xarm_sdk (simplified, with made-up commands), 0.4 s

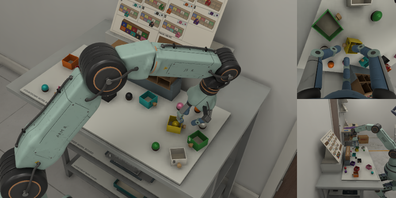R 465 -211 875, -12 28 -95, -16 94 30, 33, tips 0 -25 147, 21 12 147, -21 12 147. Base. Camera -250 -589 1732, 57 43 -70, 63 -78 3
arm.set_servo_cartesian([465.4, -210.5, 874.6, 162.6, -4.1, -168.9])
arm.set_gripper_position(198)
arm.move_thumb(0.0, -24.8, 146.5)
arm.move_index(21.4, 11.9, 147.0)
arm.move_middle(-20.9, 12.3, 146.8)
base.move(0.0, 0.0, 0.0)

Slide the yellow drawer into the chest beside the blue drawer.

arm.set_servo_cartesian([469.1, -220.5, 851.5, 156.6, -0.1, -155.7])
arm.set_gripper_position(197)
arm.move_thumb(0.0, -24.9, 146.5)
arm.move_index(21.5, 11.9, 147.0)
arm.move_middle(-21.0, 12.4, 146.8)
base.move(-0.2, 0.0, 0.0)
